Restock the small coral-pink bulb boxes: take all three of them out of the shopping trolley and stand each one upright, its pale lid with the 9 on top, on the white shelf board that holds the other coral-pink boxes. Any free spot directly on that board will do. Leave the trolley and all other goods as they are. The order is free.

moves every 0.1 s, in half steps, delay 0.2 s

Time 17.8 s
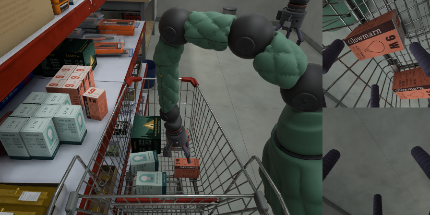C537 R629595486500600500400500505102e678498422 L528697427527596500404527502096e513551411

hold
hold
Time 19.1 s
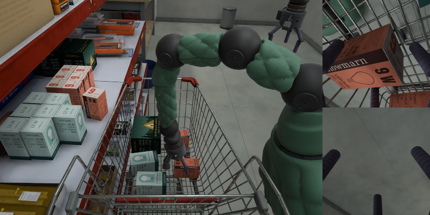C537 R629595486500600500400500505102e678498422 L528716427526597499403526501096e511570413

hold
hold
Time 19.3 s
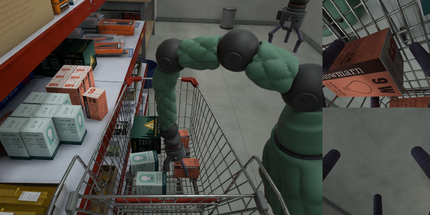C537 R629595486500600500400500505102e678498422 L528719427526597499403526501096e511573413

L501496498500500500475
hold
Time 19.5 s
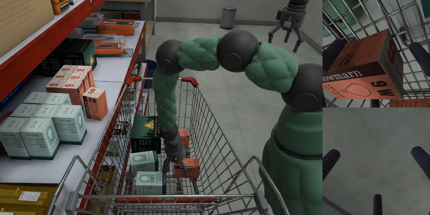C537 R629595486500600500400500505102e678498422 L528720427526597499403526501096e511574413

hold
hold
hold
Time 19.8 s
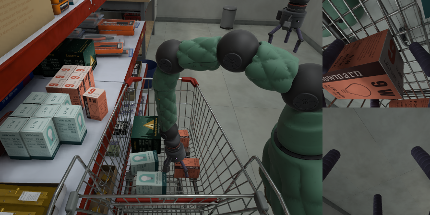C537 R629595486500600500400500505102e678498422 L528720427526597499403526501095e511574413

hold
hold
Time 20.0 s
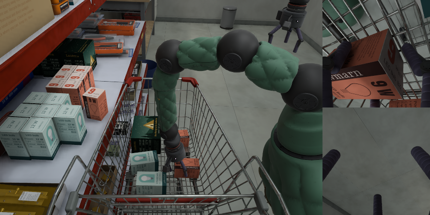C537 R629595486500600500400500505102e678498422 L528720427526597499403526501073e511574413

hold
hold
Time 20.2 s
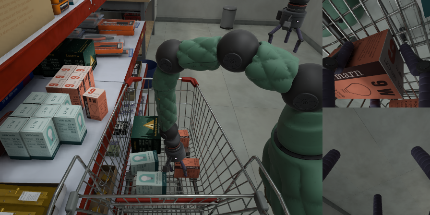C537 R629595486500600500400500505102e678498422 L528720427526597499403526501073e511574413

hold
L498498499
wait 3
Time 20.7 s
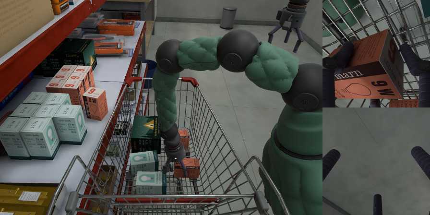C537 R629595486500600500400500505102e678498422 L528720427526597499403526501073e511574413

L495474503
L489448509
L481416515500502503500
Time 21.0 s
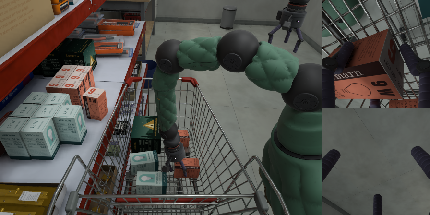C537 R629595486500600500400500505102e678498422 L527720427526597499403526501073e511574413

L474396520500502506500
L465380528501502508500
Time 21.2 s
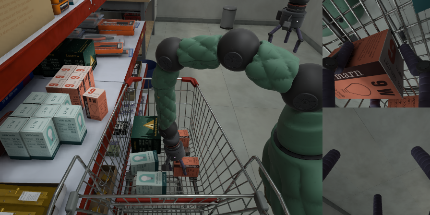C537 R629595486500600500400500505102e678498422 L526715428526597499403526501073e512567413

L458368532501500514500
L453362536501500517500
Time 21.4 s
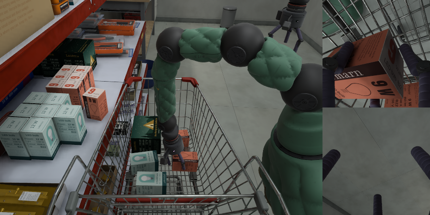C537 R629595486500600500400500505102e678498422 L523705430524597499403524502073e513558413

L451360537500500521500
L449362537500502524500
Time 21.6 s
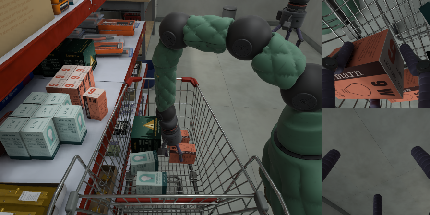C537 R629595486500600500400500505102e678498422 L519694433519598500402519502073e516546412

L446362538500502527500
L443362538500502530500
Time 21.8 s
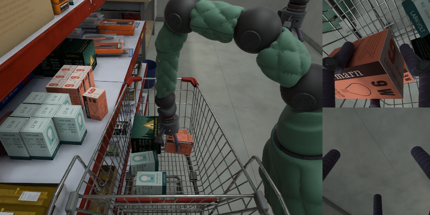C537 R629595486500600500400500505102e678498422 L515681437512599500401512502073e520535411

L440364538501500533500
L439366539501500538500e554422478
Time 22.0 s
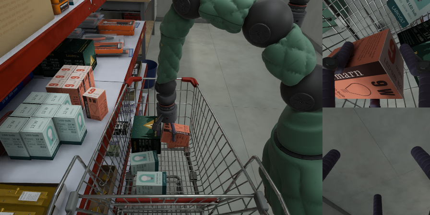C537 R629595486500600500400500505102e678498422 L511673439506600500400506503073e523530410

L435366541501502541500
L429368541501502544500
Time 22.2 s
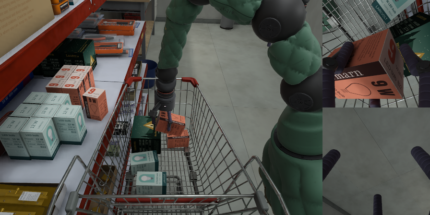C537 R629595486500600500400500505102e678498422 L504658444494600500400494503073e531518406

L425372543503500545500
L421378542503500548500
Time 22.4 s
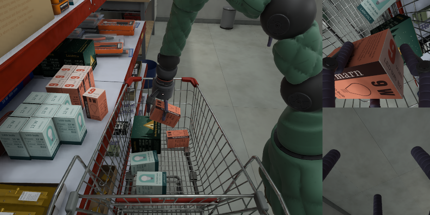C537 R629595486500600500400500505102e677498422 L500649447484599500401484503073e533515405

L415384542503500551500
L405392542502502552500
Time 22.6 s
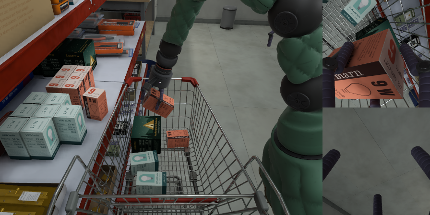C537 R629595486500600500400500505102e677498422 L492635451467594501406467503073e539509401

L395402544503500554500
L384422544503500554500
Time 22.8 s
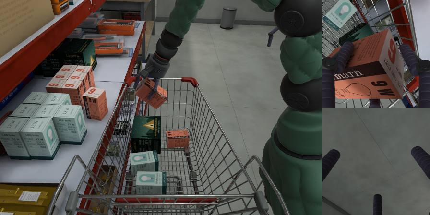C537 R629595486500600500400500505102e677498422 L484625455453588502412453503073e542508401

L375444545503500554500
L371480541502502555500
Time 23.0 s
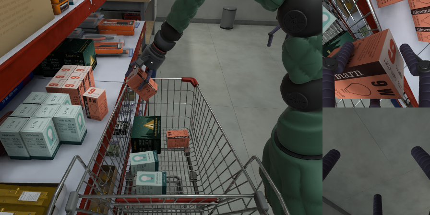C537 R629595486500600500400500505102e677498422 L474617459439580503421439503073e542509402

L371510538503502554500
L383540533503502551500
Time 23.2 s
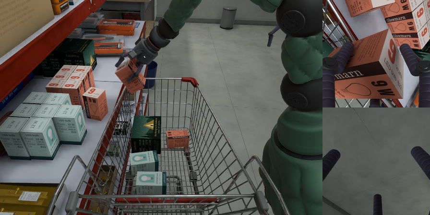C537 R629595486500600500400500505102e677498422 L465613462430572503428430503073e541511403

L400556529503502545500
L422568522503500540500
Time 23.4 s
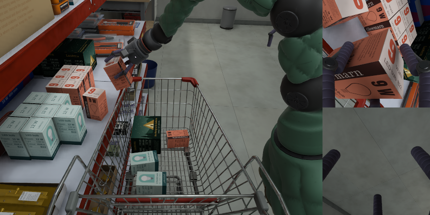C537 R629595486500600500400500505102e678498422 L453613466420559504441419502073e537519408

L440570517502500534500
L458568508502500528500
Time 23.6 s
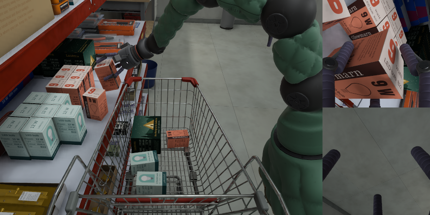C537 R629595486500600500400500505102e678498422 L443618469412547504453412502073e533529413

L472560505501502523500
L486550501500502516500
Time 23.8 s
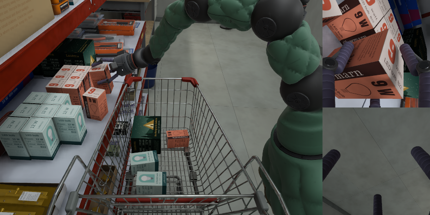C537 R629595486500600500400500505102e678498422 L436625472407535504465406501073e528544419

L494538498499500510500
L500522497500500506500
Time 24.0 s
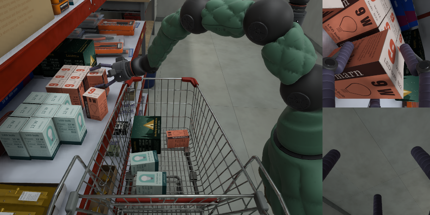C537 R629595486500600500400500505102e678498422 L434631473404529505471404501073e527550420

hold
hold
